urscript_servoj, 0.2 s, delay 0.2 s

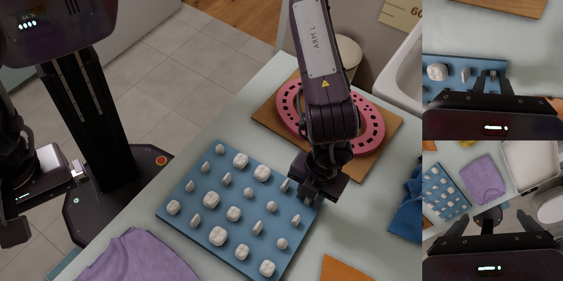R joints 134 22 -123 94 -74 39 155, 487 -134 332, 1 1 -100, 1 -100 -1, 110. L joints 91 40 -123 66 -60 14 56, 548 331 40, 0 0 -100, 90 44 0, 29. Torso joints 790. Base. Camera 788 -42 831, -50 27 -82, 49 87 -1
servoj([2.3321, 0.3799, -2.1404, 1.6367, -1.2972, 0.6780, 2.7096]) # right
rq_move(0) # right
servoj([1.5822, 0.7016, -2.1500, 1.1586, -1.0435, 0.2376, 0.9749]) # left
rq_move(187) # left
set_torso([0.790])
set_base([0.000, 0.000, 0.0000])

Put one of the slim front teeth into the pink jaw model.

servoj([1.5834, 0.7028, -2.1500, 1.1605, -1.0442, 0.2370, 0.9750]) # left
rq_move(254) # left
set_base([0.000, 0.000, -0.0003])
